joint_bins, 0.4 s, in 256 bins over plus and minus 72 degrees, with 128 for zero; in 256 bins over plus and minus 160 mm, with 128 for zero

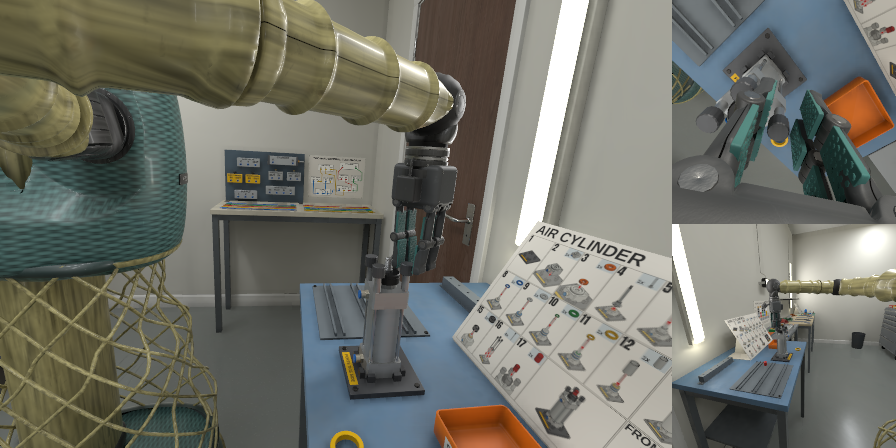R joints 103 69 80 110 95 91 6, 676 -417 220, 0 0 -100, 56 -83 0, 26. Torso joints 707. Base. Camera 471 -862 376, 16 96 -22, 99 -15 6

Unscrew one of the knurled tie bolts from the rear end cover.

128 128 129 127 128 128 149 59 127 128 128 128
